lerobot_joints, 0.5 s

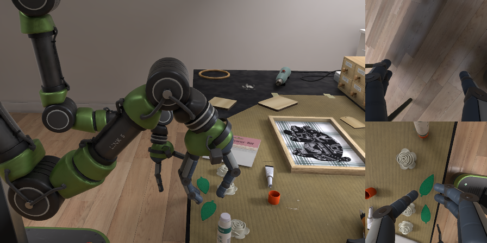R joints 2 18 119 6 -97 167, 570 -233 797, 3 -7 -100, -98 -21 -2, 30, tips 0 -24 146, 12 23 146, -12 23 146. L joints 12 -4 96 20 -104 9, 481 238 513, 50 -11 -86, -80 -44 -41, 126, tips 0 75 145, 12 -74 147, -12 -74 147. Torso joints 395. Camera 538 -758 1187, -3 91 -41, 100 4 0
{"right_j1.pos": 1.7, "right_j2.pos": 18.2, "right_j3.pos": 119.4, "right_j4.pos": 6.1, "right_j5.pos": -96.6, "right_j6.pos": 167.3, "right_grip.pos": 24, "right_thumb_x.pos": 0.0, "right_thumb_y.pos": -23.9, "right_thumb_z.pos": 145.5, "right_index_x.pos": 11.5, "right_index_y.pos": 22.9, "right_index_z.pos": 146.4, "right_middle_x.pos": -11.5, "right_middle_y.pos": 22.9, "right_middle_z.pos": 146.4, "left_j1.pos": 11.8, "left_j2.pos": -4.3, "left_j3.pos": 96.3, "left_j4.pos": 19.8, "left_j5.pos": -103.6, "left_j6.pos": 9.0, "left_grip.pos": 100, "left_thumb_x.pos": 0.0, "left_thumb_y.pos": 75.2, "left_thumb_z.pos": 145.4, "left_index_x.pos": 11.5, "left_index_y.pos": -74.1, "left_index_z.pos": 146.5, "left_middle_x.pos": -11.5, "left_middle_y.pos": -74.1, "left_middle_z.pos": 146.5, "t1.pos": 395.0}

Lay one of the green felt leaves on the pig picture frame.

{"right_j1.pos": 2.9, "right_j2.pos": 17.1, "right_j3.pos": 118.1, "right_j4.pos": 8.2, "right_j5.pos": -94.8, "right_j6.pos": 168.4, "right_grip.pos": 24, "right_thumb_x.pos": 0.0, "right_thumb_y.pos": -23.7, "right_thumb_z.pos": 145.1, "right_index_x.pos": 11.5, "right_index_y.pos": 23.5, "right_index_z.pos": 146.4, "right_middle_x.pos": -11.5, "right_middle_y.pos": 23.5, "right_middle_z.pos": 146.4, "left_j1.pos": 11.8, "left_j2.pos": -4.3, "left_j3.pos": 96.3, "left_j4.pos": 19.8, "left_j5.pos": -103.6, "left_j6.pos": 9.0, "left_grip.pos": 100, "left_thumb_x.pos": 0.0, "left_thumb_y.pos": 75.2, "left_thumb_z.pos": 145.4, "left_index_x.pos": 11.5, "left_index_y.pos": -74.1, "left_index_z.pos": 146.5, "left_middle_x.pos": -11.5, "left_middle_y.pos": -74.1, "left_middle_z.pos": 146.5, "t1.pos": 395.0}
